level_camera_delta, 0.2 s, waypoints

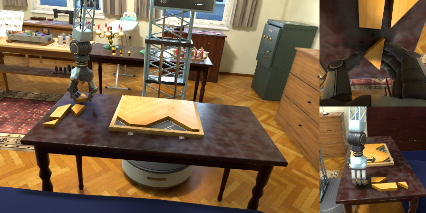R -383 575 1244, 0 100 0, -99 0 11, 47, tips 0 -36 175, 30 34 178, 0 34 178, -30 34 178. Camera 612, 4 43 90, 100 -8 0

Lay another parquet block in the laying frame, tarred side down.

R506468494499506500485t500509498i500495499m500495499r500495499
